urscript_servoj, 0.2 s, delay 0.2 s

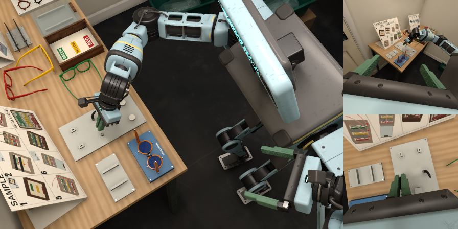R joints 115 42 -75 97 -114 82 46, 641 -214 98, 45 5 -89, 12 -99 0, 5. L joints 108 54 0 138 107 -94 32, 337 212 398, 59 -68 -42, -77 -63 -6, 110. Torso joints 320. Base. Camera 592 323 1122, -17 -41 -90, -90 43 -2
servoj([2.0151, 0.7266, -1.3008, 1.6895, -1.9877, 1.4397, 0.8108]) # right
rq_move(243) # right
servoj([1.8931, 0.9382, 0.0071, 2.4014, 1.8751, -1.6414, 0.5612]) # left
rq_move(0) # left
set_torso([0.320])
set_base([0.000, 0.000, 0.0000])

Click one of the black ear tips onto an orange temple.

servoj([2.1158, 0.6204, -1.2596, 1.7827, -1.9269, 1.6200, 0.9751]) # right
rq_move(255) # right
set_base([0.000, 0.000, 0.0003])
